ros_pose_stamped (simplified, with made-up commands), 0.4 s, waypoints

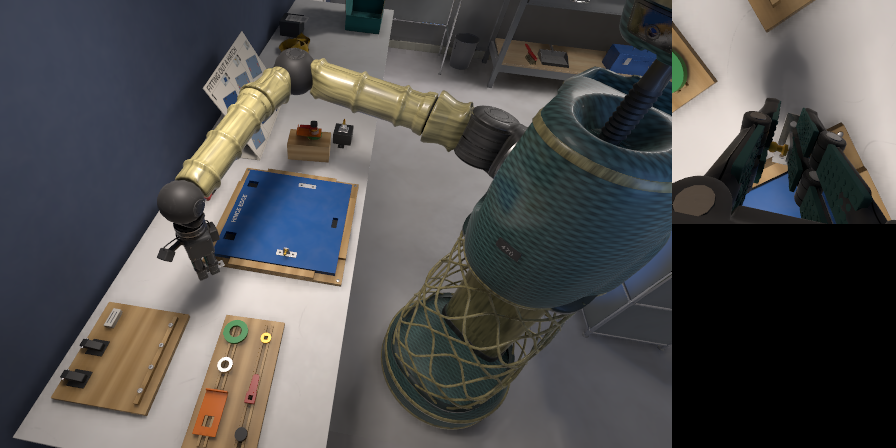R 765 -426 104, 1 0 -100, -4 -100 0, 19. Base. Camera 828 136 873, -41 -49 -77, -81 59 5
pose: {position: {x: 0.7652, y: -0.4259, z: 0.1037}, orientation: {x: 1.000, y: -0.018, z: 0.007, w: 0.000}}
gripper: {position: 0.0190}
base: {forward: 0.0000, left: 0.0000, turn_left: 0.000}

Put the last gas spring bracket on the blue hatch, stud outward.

pose: {position: {x: 0.6504, y: -0.4568, z: 0.1001}, orientation: {x: 0.952, y: 0.306, z: 0.003, w: -0.001}}
gripper: {position: 0.0000}
